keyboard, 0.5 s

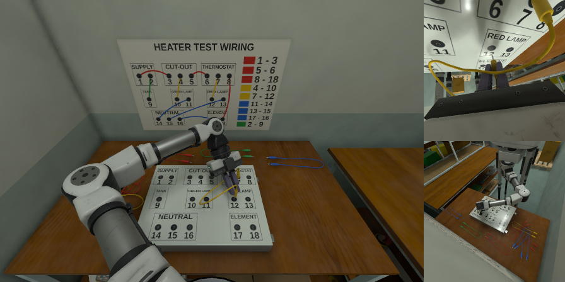R 76 507 359, 34 75 -56, 86 -2 50, 11. Base. Head 0 39. Camera 611, 0 63 78, 100 0 0

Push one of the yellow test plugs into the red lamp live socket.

> f5 i1 x11
